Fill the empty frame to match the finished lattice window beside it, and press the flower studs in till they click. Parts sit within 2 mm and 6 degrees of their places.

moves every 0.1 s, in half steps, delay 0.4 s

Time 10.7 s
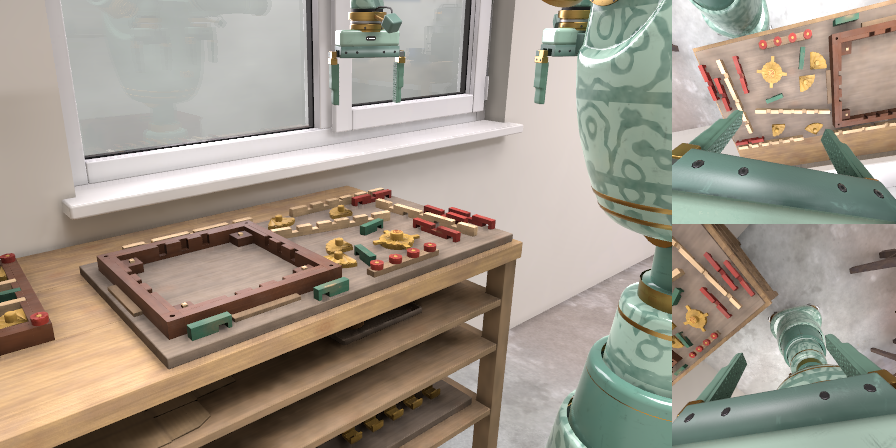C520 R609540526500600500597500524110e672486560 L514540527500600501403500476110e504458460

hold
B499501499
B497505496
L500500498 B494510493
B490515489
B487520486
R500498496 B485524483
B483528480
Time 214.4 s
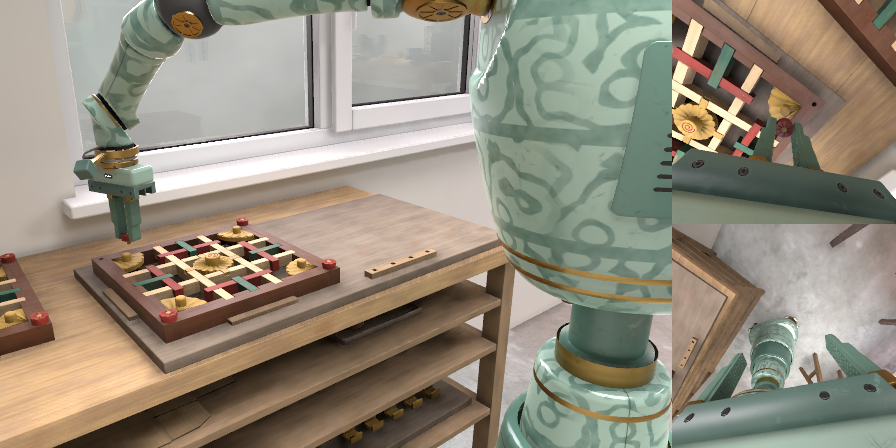C520 R636540507500600500600500498110e705485489 L408592485499600500412499548022e454497447

Re499520508 Le498526478
Re499520508 Le500526480
Re499520508 Le500526482
Re499518508 Le500526484
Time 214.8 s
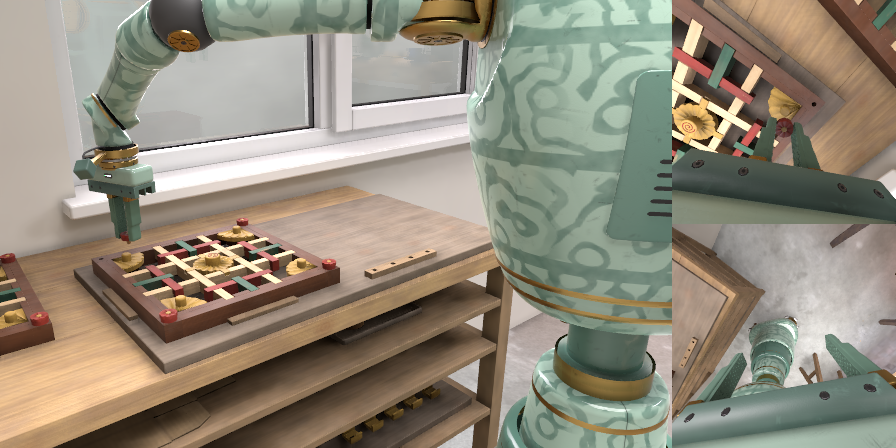C520 R636540507500600500600500498110e705488490 L408592485499600500412499547022e453501442

R500500500e499514508 L500500500e501522486
R500502500e499512506 Le501518490
Re500510504
L500502500
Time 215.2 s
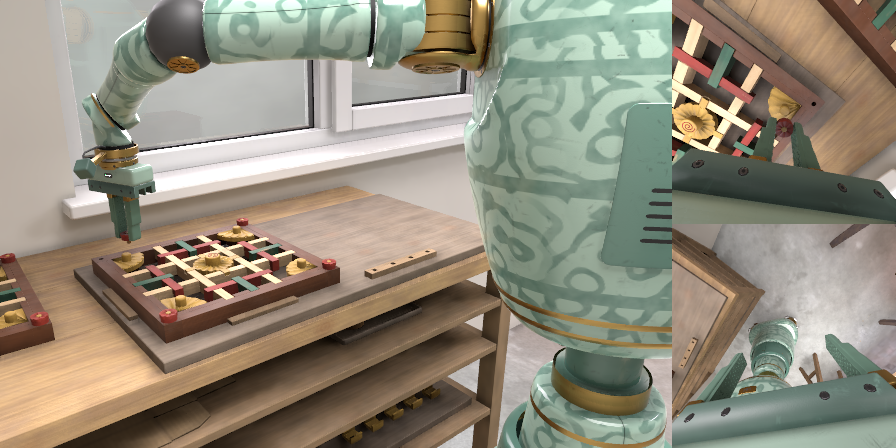C520 R636540507500600500600500498110e706493492 L408592485500600500412500547022e453507437

hold
hold
L500500498500500502500
hold
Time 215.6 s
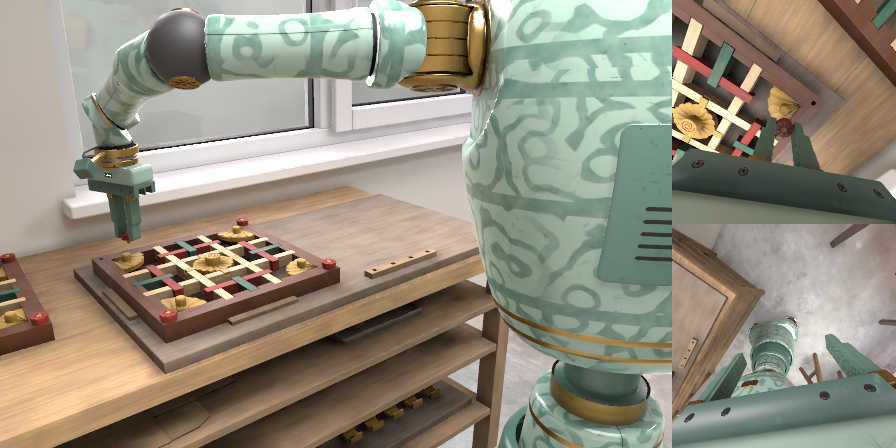C520 R636540507500600500600500498110e705496493 L408592486500600500412500547022e453512435

hold
L488500499
L474502498
L454510494
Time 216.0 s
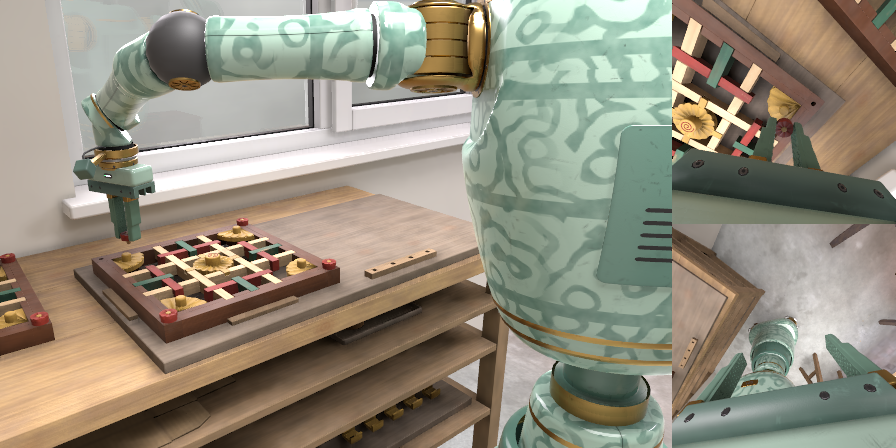C520 R636540507500600500600500498110e705496493 L408592485499600500412499547022e453512435

L442520492
L454522496502500500500
L474520498
L490512499
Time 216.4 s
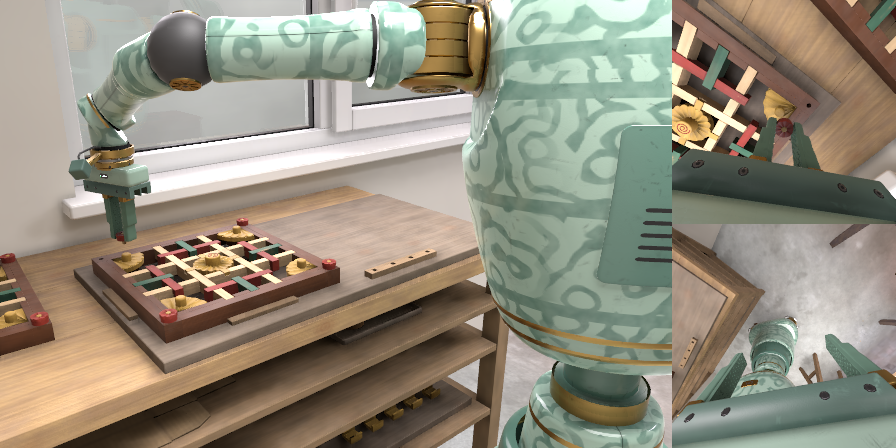C520 R636540507500600500600500498110e705496493 L405593485499600500412499547022e453512437

hold
hold
L500500498
L500502496
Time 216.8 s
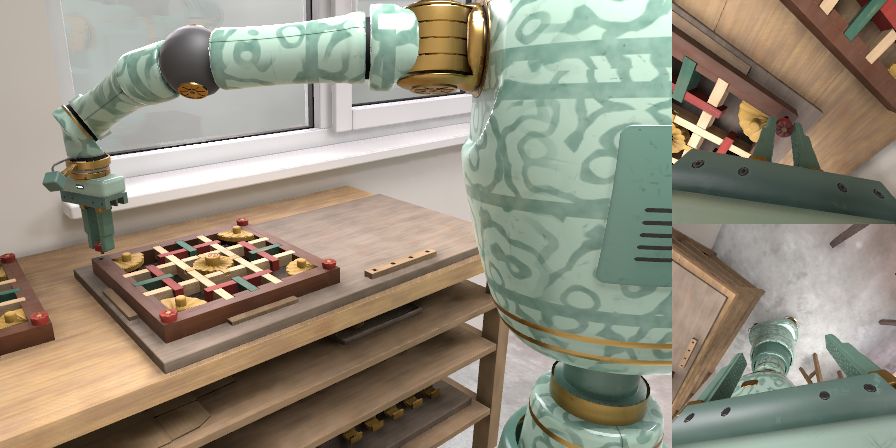C520 R636540507500600500600500498110e705496493 L396597484500600501412499547022e454516448

L500506496
L500508498
L500508500
L500508500
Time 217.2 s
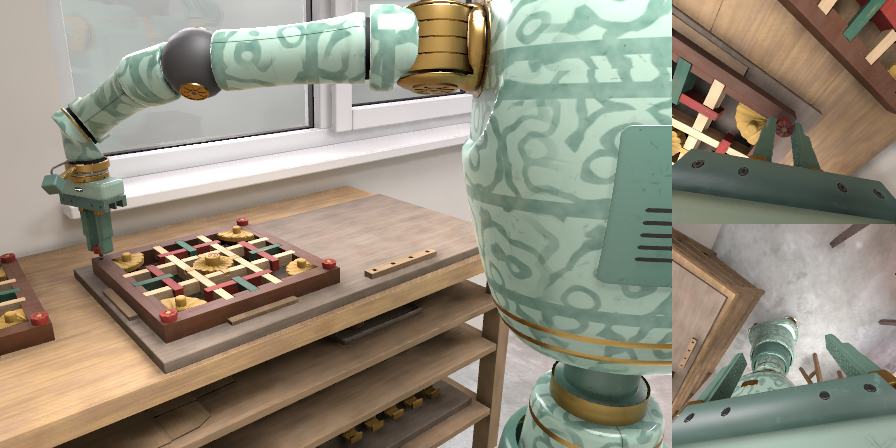C520 R636540507500600500600500498110e705496493 L395598484499600501412499547022e454516449

hold
hold
hold
L502506498498500500500
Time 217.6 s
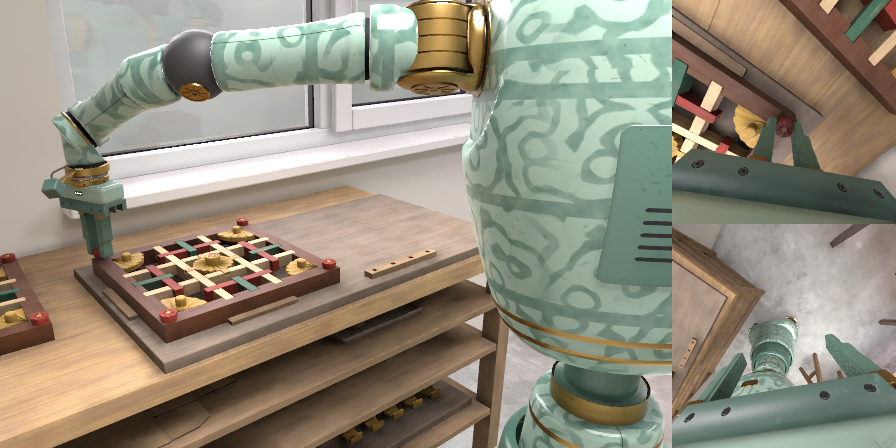C520 R636540507500600500600500498110e705496493 L395599484499600501412499547022e454517450

L502514498
L500516498
L502516498
L502518498
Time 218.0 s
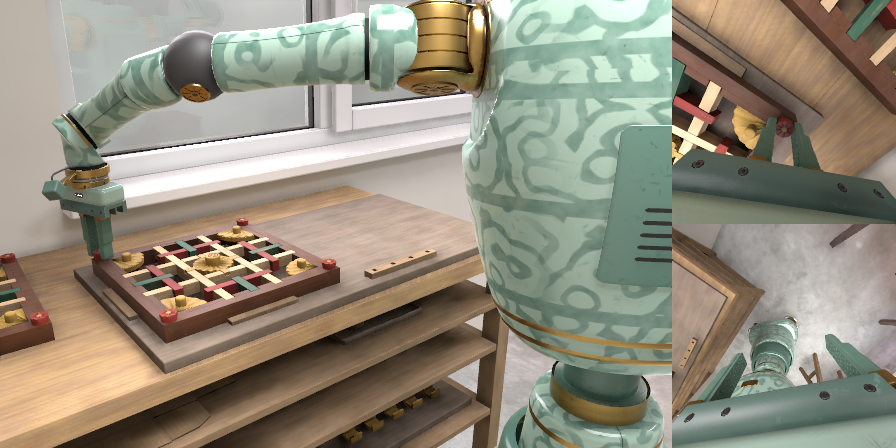C520 R636540507500600500600500498110e705496493 L395600484499600501412499547022e454517450

L502520498
hold
hold
L502510498
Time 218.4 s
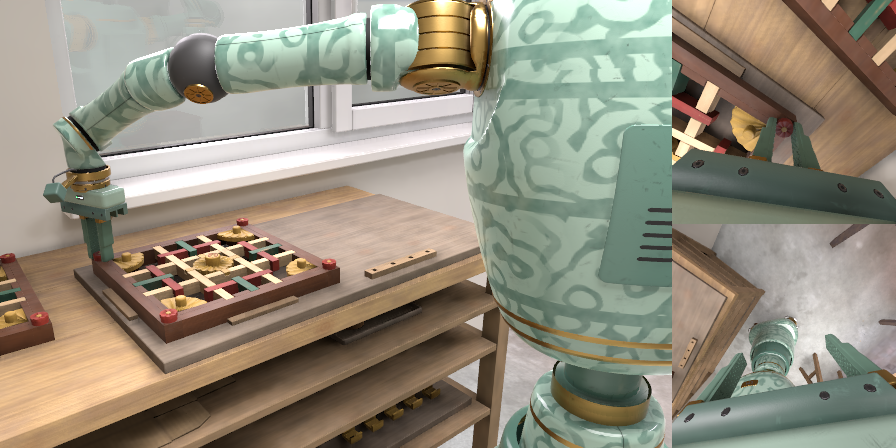C520 R636540507500600500600500498110e705496493 L395601484498600500412498547022e454519452

L500500498498500500514
L500498498
hold
hold
L500496500
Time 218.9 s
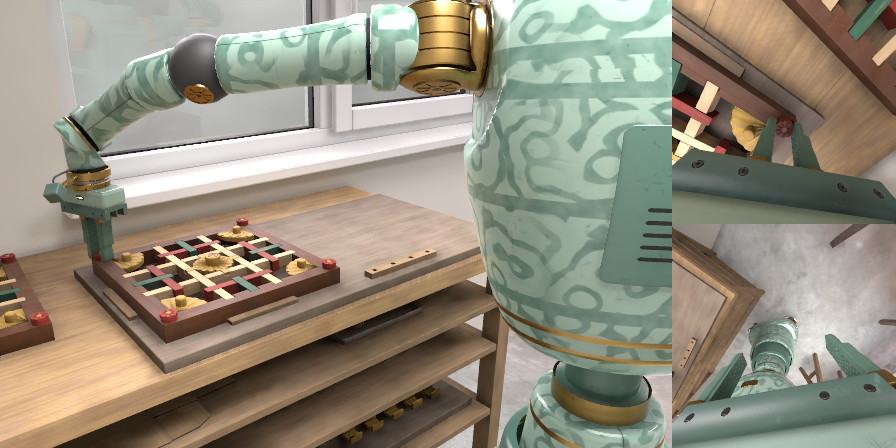C520 R636540507500600500600500498110e705496493 L395601484499600500412499547022e454519452

L500488500
L500476496
L497458486
L493442471
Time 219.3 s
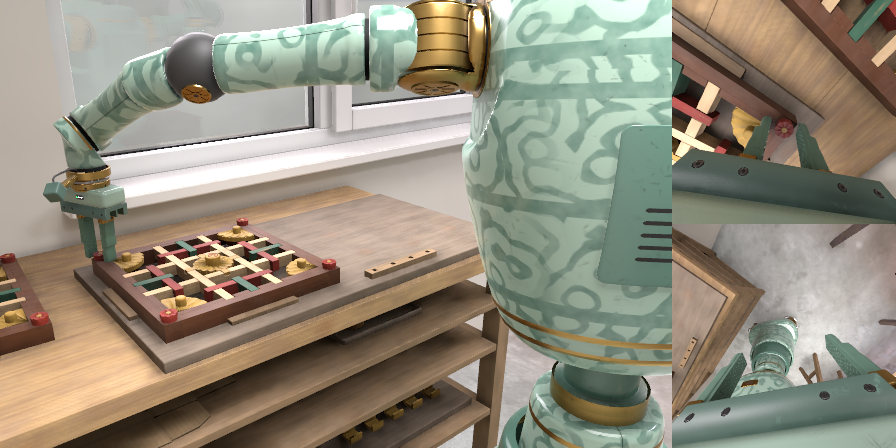C520 R636540507500600500600500498110e705496493 L395601483499600500412499547036e454518451

L487432449
L485428430502502500540e497484425
L483430426502502500540
L484438434500500500535
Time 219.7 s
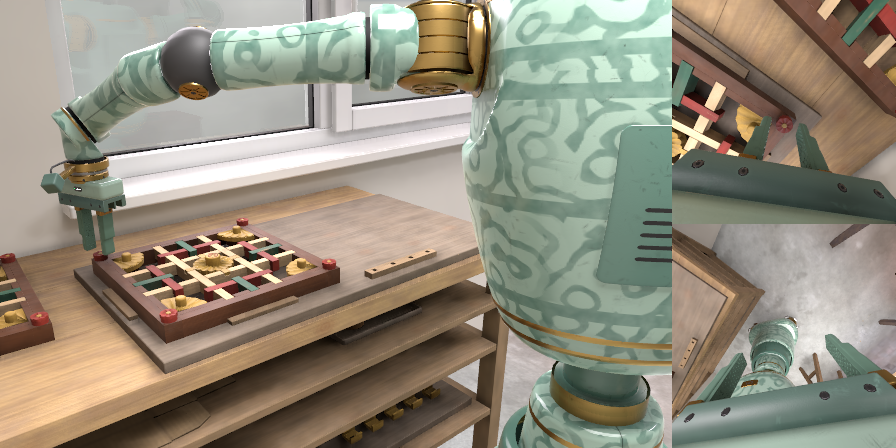C520 R636540507500600500600500498110e705496493 L395596482499600500412499547036e454516447

L490452457
L496468478
L499484492
hold
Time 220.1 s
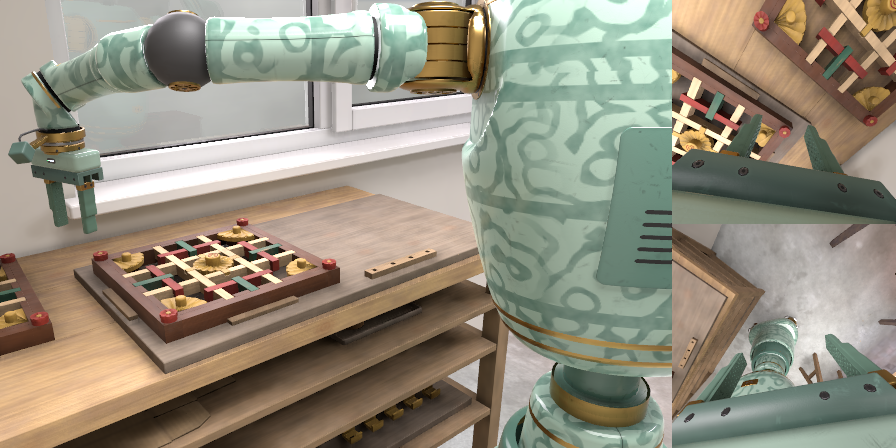C520 R636540507500600500600500498110e705496493 L392581469498600501412498548075e454512432

hold
hold
hold
hold
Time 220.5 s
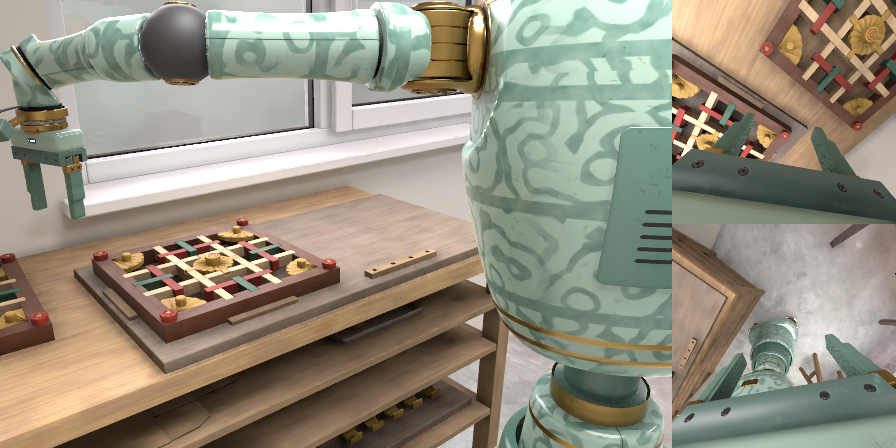C520 R636540507500600500600500498110e705496493 L391573463499600500412499547080e454510428

hold
hold
hold
hold
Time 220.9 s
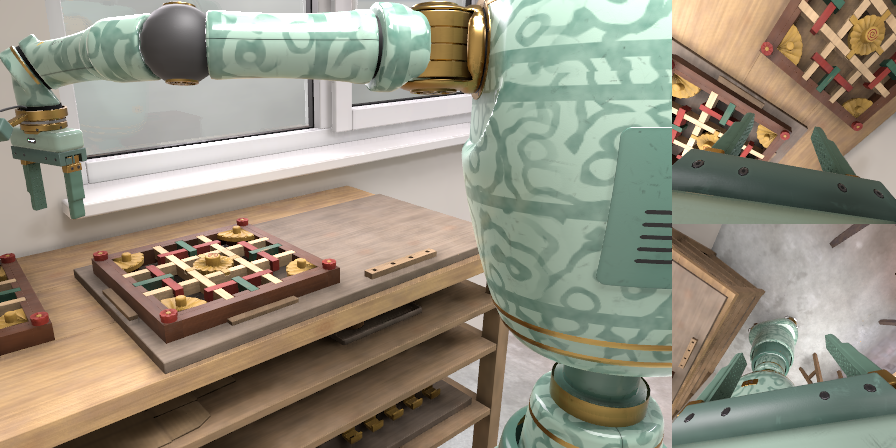C520 R636540507500600500600500498110e705496493 L391573463499600500412499547080e454510428

hold
hold
hold
hold
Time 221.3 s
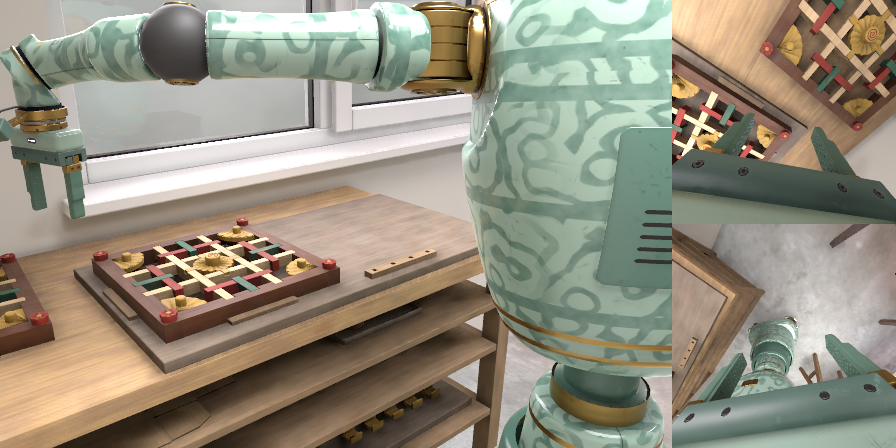C520 R636540507500600500600500498110e705496493 L391573463499600500412499547080e454510428

done
